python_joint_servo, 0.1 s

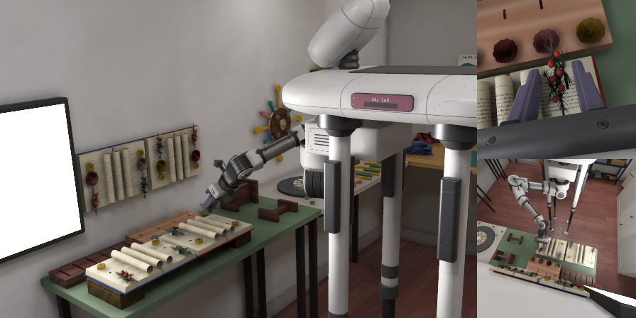R joints 72 107 -103 133 47 -53 -98, 743 -54 127, 70 0 -72, 0 -100 0, 35. Torso joints 549. Base. Camera -456 1153 723, 64 -73 -25, -76 -65 -5
arm.servo_j([1.265, 1.868, -1.793, 2.317, 0.820, -0.922, -1.711])
arm.gripper.move(0.035)
torso.move(0.549)
base.move(0.000, 0.000, 0.000)

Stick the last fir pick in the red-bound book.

arm.servo_j([1.302, 1.869, -1.791, 2.346, 0.815, -0.917, -1.717])
arm.gripper.move(0.033)
